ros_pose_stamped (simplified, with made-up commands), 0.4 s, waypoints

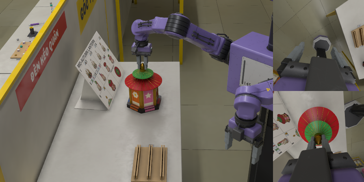R 220 -614 229, 0 0 -100, -54 84 0, 24. L 527 182 327, 0 0 -100, 0 -100 0, 94. Base. Camera 1454 718 1239, -56 -63 -54, -73 69 -5
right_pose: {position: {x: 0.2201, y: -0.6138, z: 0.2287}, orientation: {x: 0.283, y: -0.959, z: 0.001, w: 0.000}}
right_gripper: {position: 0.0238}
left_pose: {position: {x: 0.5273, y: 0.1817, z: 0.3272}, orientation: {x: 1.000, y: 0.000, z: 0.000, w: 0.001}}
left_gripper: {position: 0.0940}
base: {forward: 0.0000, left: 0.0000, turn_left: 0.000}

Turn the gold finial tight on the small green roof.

right_pose: {position: {x: 0.2201, y: -0.6149, z: 0.2276}, orientation: {x: 0.282, y: -0.959, z: 0.000, w: 0.001}}
right_gripper: {position: 0.0000}
left_pose: {position: {x: 0.5278, y: 0.1808, z: 0.3272}, orientation: {x: 1.000, y: 0.000, z: 0.000, w: 0.000}}
